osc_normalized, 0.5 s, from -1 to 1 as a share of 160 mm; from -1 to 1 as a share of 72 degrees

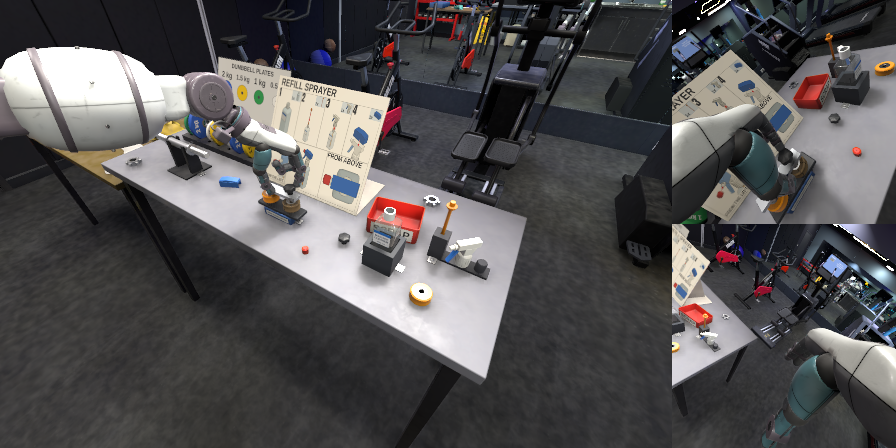R 479 -459 1271, 0 1 -100, 100 -1 0, 119, tips 21 -14 152, 30 130 154, 6 130 155. L 768 302 967, 0 0 -100, -68 74 0, 26, tips 21 -28 153, 21 -95 155, 8 -54 93. Base. Head 15 42. Camera 224 21 1372, 72 19 -67, 26 -97 0

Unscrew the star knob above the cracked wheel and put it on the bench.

[0.000, 0.000, 0.000, 0.000, 0.000, 0.000, -1.00, 0.000, 0.000, 0.000, 0.000, 0.000, 0.000, 0.000, 0.000, 0.000, 0.049, -0.081, -0.026, -0.002, -0.002, -0.209, 0.62, 0.000, 0.000, 0.000, 0.009, 0.021, -0.001, 0.000, 0.000, 0.000, 0.000, 0.000, 0.000, 0.000, 0.000]
